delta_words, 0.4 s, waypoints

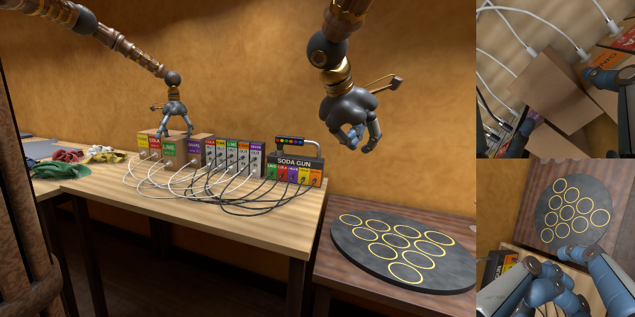R 327 150 631, 50 81 30, -70 58 -41, 0, tips 0 22 144, 17 0 179, 0 -24 104, -18 0 179. L -325 247 1256, 0 100 0, -92 0 39, 112, tips 0 66 179, 146 0 158, 0 -65 179, -146 0 157. Base. Camera 429, 0 29 96, 100 -1 0

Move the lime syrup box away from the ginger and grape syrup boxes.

R near 1 tipaway 0t500507491i500500499m500499508r501500499 L down 32 near 1 tipaway 0 close 1t500500500i500500500m500500500r500500500 B500500500
